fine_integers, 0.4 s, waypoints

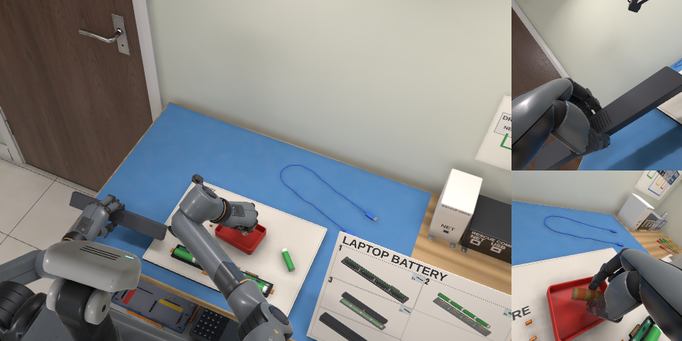R 626 24 70, 13 8 -99, 56 -83 0, 5, tips 15 31 123, 25 59 125, 6 45 64, -14 43 57. L 515 343 76, 71 -3 -71, -71 1 -71, 33, tips 17 -22 123, 26 -72 125, 6 -72 125, -14 -42 57. Base. Camera -197 -337 1409, 59 23 -78, 38 -92 2
62557,2398,6993,-29575,-8983,-2296,455,1547,3101,12340,2458,5905,12468,560,4508,6406,-1356,4296,5689,51531,34281,7582,-17438,17898,-7568,3342,1687,-2243,12338,2583,-7222,12455,560,-7249,12468,-1352,-4250,5662,0,0,0

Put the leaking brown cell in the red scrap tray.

62546,2374,6793,-29553,-9026,-2331,0,1769,3706,12239,2360,5435,12292,560,4448,6450,-1339,4265,5745,51485,34219,7668,-17426,17901,-7572,1895,2132,-6119,10841,2384,-5128,11861,560,-5166,11668,-1329,-4169,5708,0,0,0
